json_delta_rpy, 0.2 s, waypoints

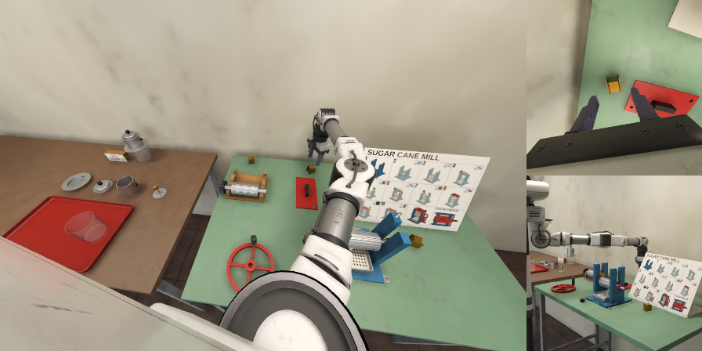R 939 -5 91, -1 0 -100, -77 -64 1, 58. Base. Camera 245 25 670, 64 22 -73, 32 -95 0

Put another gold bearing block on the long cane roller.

{"arm": {"position": {"x": 0.9, "y": -1.0, "z": -34.5}, "rotation": {"roll": 0.1, "pitch": -0.3, "yaw": -2.0}}, "base": {"forward": 0.1, "left": -0.2, "turn_left": 0.0}}
